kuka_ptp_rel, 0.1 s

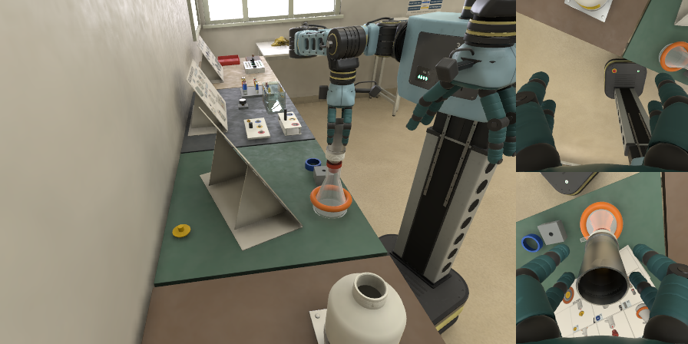R joints 91 30 -81 107 93 -98 27, 420 -58 261, 1 1 -100, 64 76 1, 68, tips 19 -43 131, 19 42 131, -19 42 131, -19 -42 131. L joints 111 52 -84 95 -75 111 -43, 463 251 392, 0 0 -100, 0 -100 0, 112, tips 19 66 131, 19 -66 131, -19 -66 131, -19 66 131. Torso joints 720. Base. Camera 931 478 613, -38 -75 -54, -88 48 -6

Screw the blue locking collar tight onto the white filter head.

R: PTP_REL {A1 1.55, A2 -0.40, A3 1.19, A4 -0.94, A5 1.74, A6 -1.56, A7 -0.84}
R: GRIP(70.8)
